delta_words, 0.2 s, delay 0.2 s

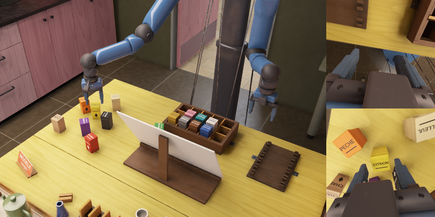R -343 971 1369, 0 100 0, 99 0 12, 62. L 456 947 1230, 0 100 0, -84 0 54, 94. Base. Camera 1074, 0 60 80, 100 0 0

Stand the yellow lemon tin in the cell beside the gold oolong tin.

R down 28 tipaway 0 L right 0 B500500500
